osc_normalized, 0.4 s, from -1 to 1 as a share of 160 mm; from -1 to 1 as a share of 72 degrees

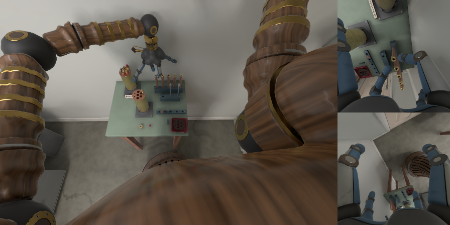R 108 -751 427, 0 0 -100, 0 100 0, 195, tips 0 -110 179, 109 0 179, 0 109 179, -109 0 179. L 656 -162 210, 0 0 -100, 99 16 0, 35, tips 0 29 179, 145 0 158, 0 -25 179, -146 0 158. Base. Camera 94 -27 829, 39 -16 -91, -37 -93 0

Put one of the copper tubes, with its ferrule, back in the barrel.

[0.000, 0.000, 0.000, 0.000, 0.000, 0.000, -1.00, 0.000, 0.000, 0.000, 0.000, 0.000, 0.000, 0.000, 0.000, 0.000, 0.000, 0.000, 0.000, 0.000, 0.000, 0.000, 0.000, 0.000, 0.000, 0.76, 0.000, -0.022, -0.013, -0.012, 0.000, 0.010, 0.000, 0.040, -0.020, 0.014, 0.000, 0.009, 0.000, 0.000, 0.000]
